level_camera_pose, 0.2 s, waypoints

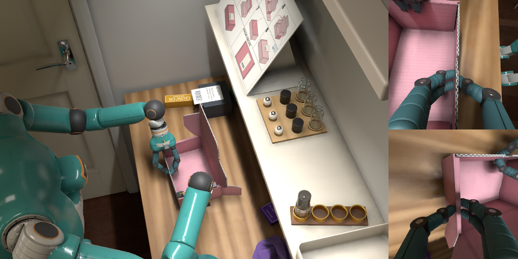R -62 1525 922, 0 91 41, -27 -39 88, 6, tips 0 -4 143, 12 18 148, -12 19 148. L -182 1555 1040, 15 87 -48, -96 1 -29, 0, tips 0 11 143, 12 -3 145, -12 -3 143. Base. Camera 1595, -5 79 62, 100 6 0
R485881481500591541473461588006t500500500i500500500m500500500 L454889510515587452404501471000t500500500i500500500m500500500 B500500500

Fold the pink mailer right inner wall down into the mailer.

R484882481499591541473461588010t500496500i500502499m500502499 L454892510514587453404500471000t500479489i500517492m500514494
